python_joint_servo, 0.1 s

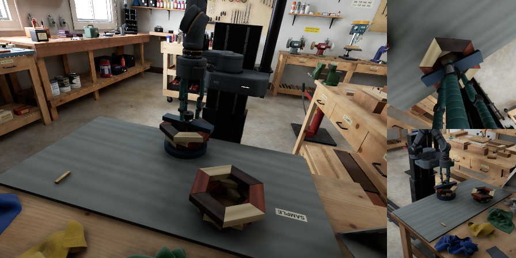R joints 80 -96 26 114 -12 46 -7, 408 -62 157, 0 0 -100, 18 -98 0, 52. Torso joints 851. Base. Camera 1058 161 459, -85 -26 -47, -33 94 8
arm.servo_j([1.400, -1.679, 0.458, 1.995, -0.202, 0.797, -0.115])
arm.gripper.move(0.052)
torso.move(0.851)
base.move(0.000, 0.000, 0.000)

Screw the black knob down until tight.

arm.servo_j([1.355, -1.635, 0.442, 2.027, -0.196, 0.781, -0.583])
